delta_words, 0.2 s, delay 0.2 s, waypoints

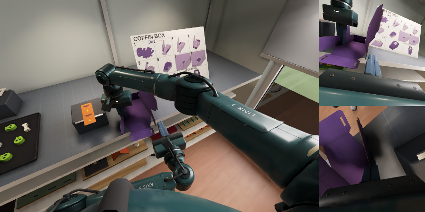R -160 453 420, 8 100 1, -99 8 -14, 1. L 4 436 353, -31 0 95, 95 -7 31, 0. Base. Head -14 43. Camera 1307, 0 68 73, 100 0 0

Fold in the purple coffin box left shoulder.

R down 1 tipaway 0 close 1 L left 41 down 1 away 12 tipnear 1 cw 1 open 1 B501500500 E500500
